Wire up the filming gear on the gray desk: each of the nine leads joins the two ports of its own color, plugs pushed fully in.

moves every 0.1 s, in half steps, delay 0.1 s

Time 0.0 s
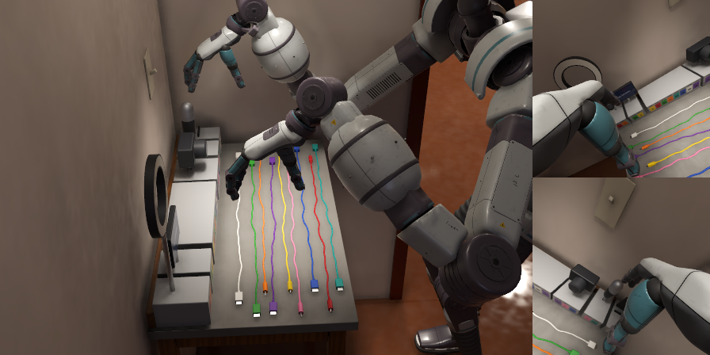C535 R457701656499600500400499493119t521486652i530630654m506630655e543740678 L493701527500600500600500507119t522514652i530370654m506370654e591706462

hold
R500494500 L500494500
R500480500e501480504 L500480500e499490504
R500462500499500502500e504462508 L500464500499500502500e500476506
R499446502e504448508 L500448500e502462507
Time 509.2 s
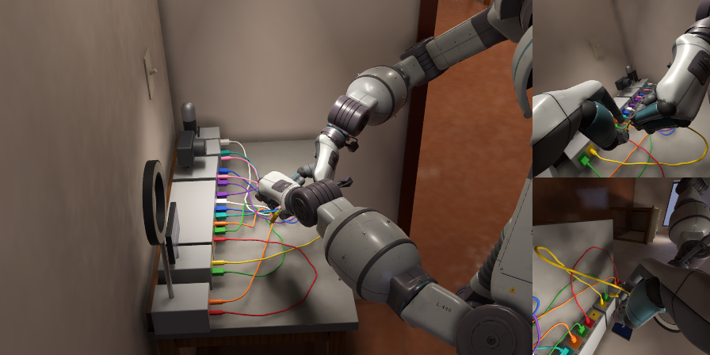C535 R504730558415552495515515402010t521536653i523580655m509554593e610699677 L498731546492590542570536438006t521461653i524422655m509446593e585700412

hold
hold
hold
Lt501500500
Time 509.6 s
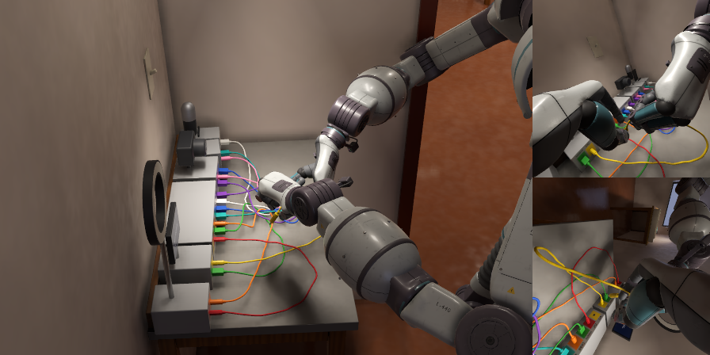C535 R504730558415552495515515402010t521536653i523580655m509554593e610699677 L498731546492590542569536437006t521461653i524422655m509446593e584699412

hold
hold
hold
hold
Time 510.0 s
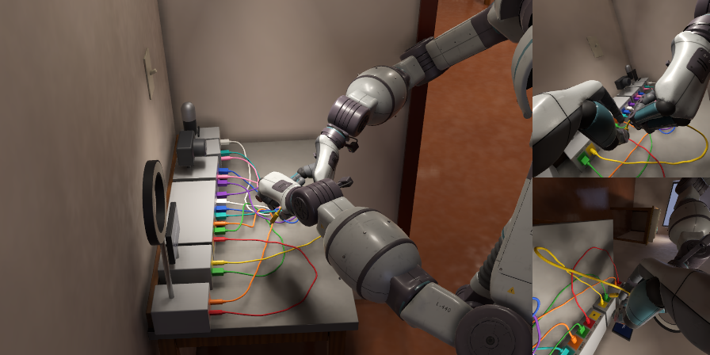C535 R504730558415552495515515402010t521536653i523580655m509554593e610699677 L498731546492590542569535437006t522461653i524422655m509446593e584699412

hold
L501506503499498502500t500499500
L502512507497498503500t500500501i500501500
L503514509497498503500t500499500m500500499
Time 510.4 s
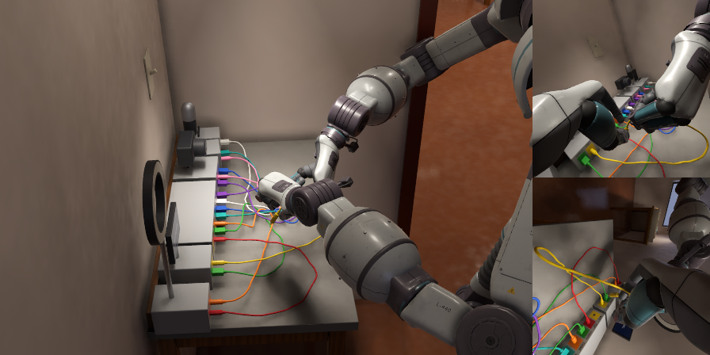C535 R504730558415552495515515402010t521536653i523580655m509554593e610699677 L498732546491590542570536438006t522461653i524422655m509446593e585700412

L501510509497498503500t500495499i500505499m500500497
L500508506t500499500i499500500m499500500
Lt500496499i500503499m500500499
Lt500502501i500498501m500500502
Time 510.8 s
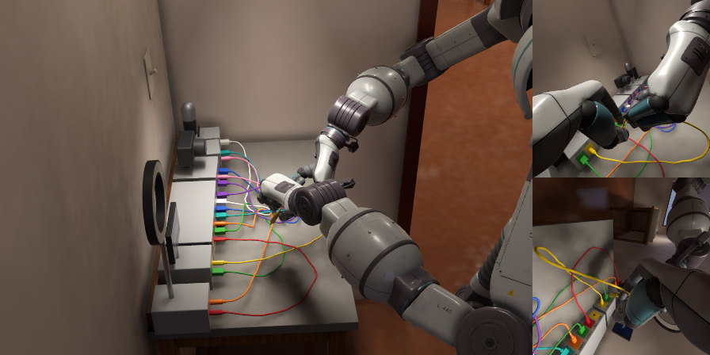C535 R504730558415552495515515402010t521536653i523580655m509554593e610699677 L498734547489591540570536438002t522458653i524425654m508446591e586703415

hold
Lt500501501i500499501m500500501
Li500501500
L502502501t500497500i500503500
Lt500494500i501506500
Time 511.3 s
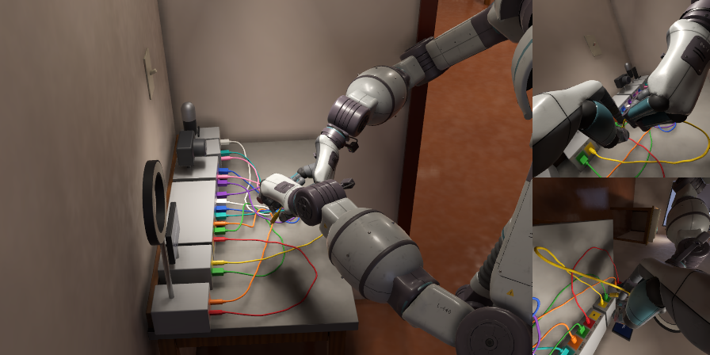C535 R504730558415552495515515402010t521536653i523580655m509554593e610699677 L498734547489591540570536438003t522459654i524424655m508446593e586703415

Lt500494500i501506500
Lt500494500i501507500
Lt499499499i500504499
Lt500495498i501506498m500500499
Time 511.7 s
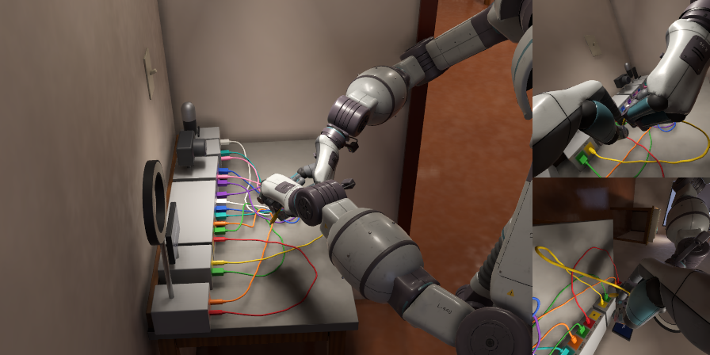C535 R504730558415552495515515402010t521536653i523580655m509554593e610699677 L499734547489591540570536438000t522454654i525429656m508446593e586703415

Lt501489497i502511497m500500496
Lt501488497i502511497
Lt501488497i502512496m500500496
Lt501489497i501511496m500500496
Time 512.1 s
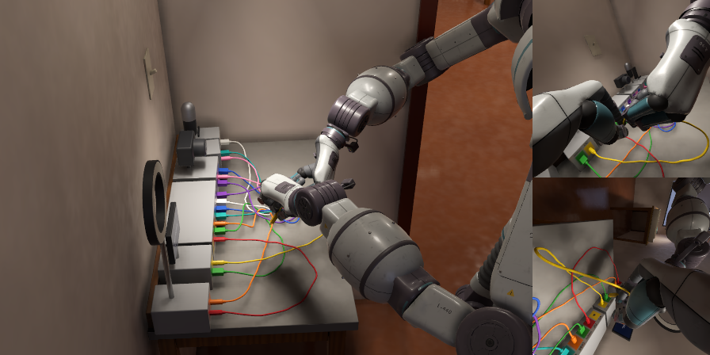C535 R504730558415552495515515402010t521536653i523580655m509554593e610699677 L498734547489591540570536438000t521453654i525431656m509446590e586703415

Lt500492498i500507498m500500496
Lm500500496
Lm500500496
Lm500499497
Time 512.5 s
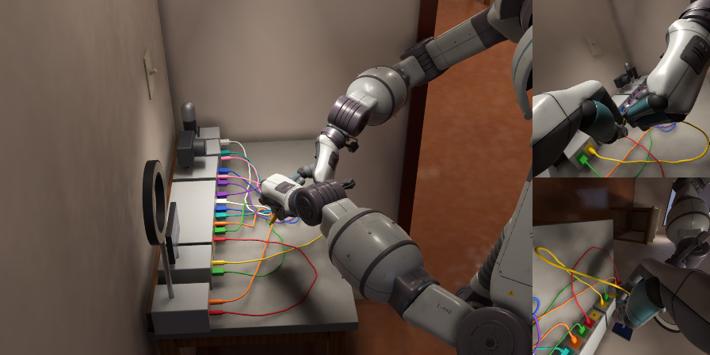C535 R504730558415552495515515402010t521536653i523580655m509554593e610699677 L498734547489591540570536438000t521453654i524431656m509446585e586703415

R506500500
R511500499
R517498499e515508500
R519496500
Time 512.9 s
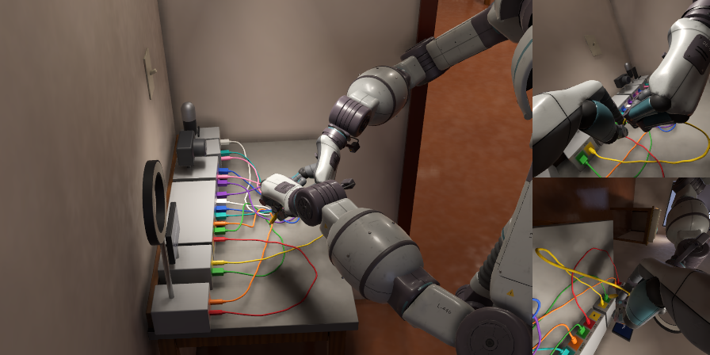C535 R505730557415552495515515402010t521536653i523580655m509554593e611699677 L498734547489591540570536438000t521453654i524431656m509445582e586703415

R521496498 L500500500
R521498498
R521498500
R519496500
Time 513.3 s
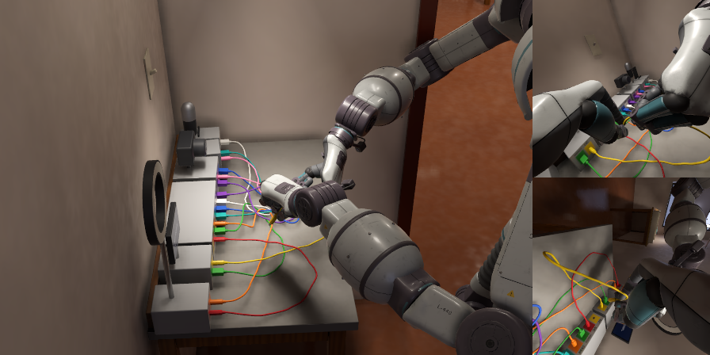C535 R509729557415552495515515402010t521536653i523580655m509554593e614700677 L498735547489591540570536438000t521453654i524431656m509445582e586703415

R512498502
hold
hold
hold
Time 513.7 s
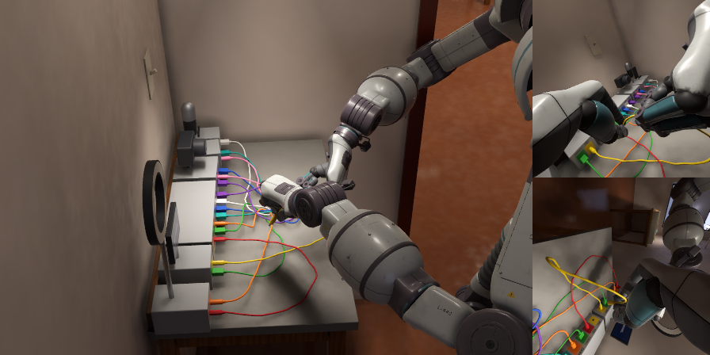C535 R512729556415552495515515402010t521536653i523580655m509554593e615701678 L498735547489591540570536438000t521453654i524431656m509445582e586703415

hold
R503490505
R505480506499504497500
R503466511500508494500
R498460514499512491500
R483458528496518486500
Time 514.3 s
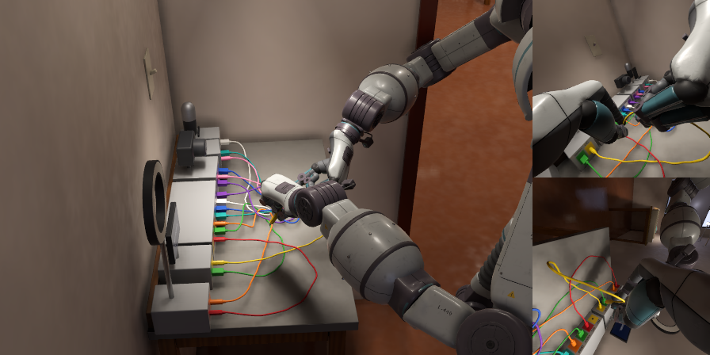C535 R513725557416554497513515402010t521536653i523580655m509554593e615701678 L499734547489591540569536438000t521453654i524431656m509445582e586703415

R468462540496524480500
R455466551495528477500
R446474552493528477500
R498500506500500500500
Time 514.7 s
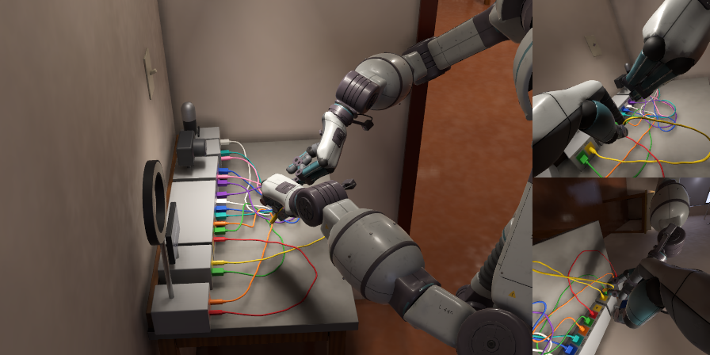C535 R510718562422562506502512401010t521536653i523580655m509554593e611699677 L499734547489591540569536438000t521453654i524431656m509445582e586703415

hold
hold
hold
hold
